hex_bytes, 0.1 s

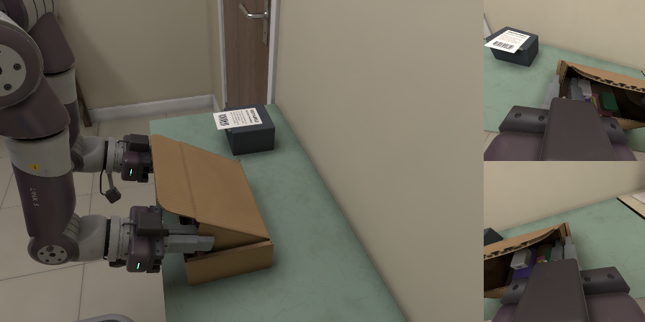R -65 492 381, 93 30 21, 19 8 -98, 7. L -124 489 578, 92 31 23, 26 -6 -96, 22. Base. Camera 596, -1 64 76, 100 1 0

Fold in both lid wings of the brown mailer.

800800800800800800FFF80E7CB7627AF7C67D0C54800800800
